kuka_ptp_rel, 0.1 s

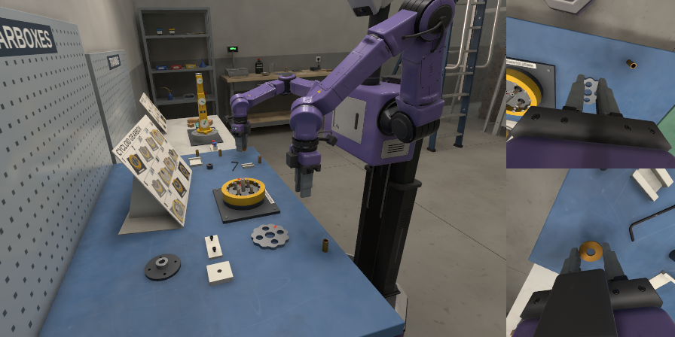R joints 120 78 52 113 63 97 46, 445 -373 48, 0 0 -100, 68 73 0, 41. L joints 167 12 3 122 -3 -54 26, 419 258 133, 0 0 -100, 0 100 0, 23. Torso joints 719. Base. Camera 728 894 514, -23 -88 -41, -96 27 -3

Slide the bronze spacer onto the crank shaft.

R: PTP_REL {A1 -0.55, A2 -4.21, A3 1.43, A4 -0.19, A5 2.05, A6 -0.63, A7 1.05}
R: GRIP(30.8)
L: PTP_REL {A1 0.17, A2 -0.09, A3 0.07, A4 0.16, A5 0.03, A6 0.01, A7 0.09}
